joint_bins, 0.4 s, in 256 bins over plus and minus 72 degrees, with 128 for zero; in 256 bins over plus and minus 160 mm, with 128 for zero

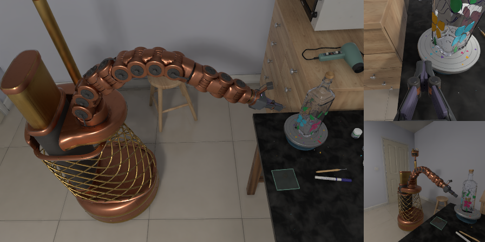R joints 10 19 -2 15 82 2 98, 924 -80 131, 88 -2 -48, -2 -100 -1, 0. Torso joints 452. Camera 581 -910 1087, -6 63 -78, 100 1 -7

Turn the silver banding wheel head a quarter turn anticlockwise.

124 131 130 124 56 130 197 0 122
